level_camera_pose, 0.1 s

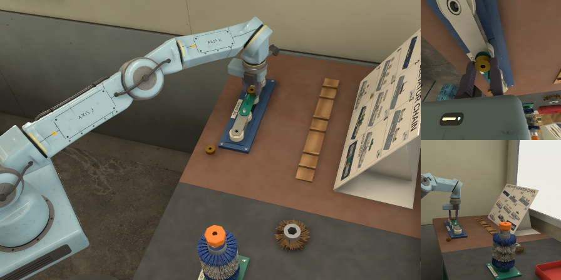R 34 989 1044, 0 100 0, 89 0 -45, 26. Base. Camera 1056, -8 75 66, 99 10 0
R508747511500600500589500455026 B500500500

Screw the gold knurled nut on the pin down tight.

R508747510500600500567500426000
